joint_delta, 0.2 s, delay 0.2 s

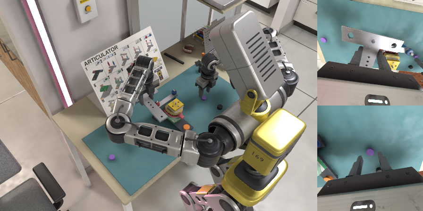R joints 87 48 -101 119 -97 80 72, 368 -169 60, -1 0 -100, -1 -100 0, 44. L joints 93 37 -84 98 94 -97 56, 452 142 178, 0 0 -100, -10 -100 0, 42. Torso joints 381. Base. Camera -203 657 1138, 48 -43 -77, -67 -74 -1

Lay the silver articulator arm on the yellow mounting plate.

R500500500500500500500500 L512401514517518489654490 B500500500
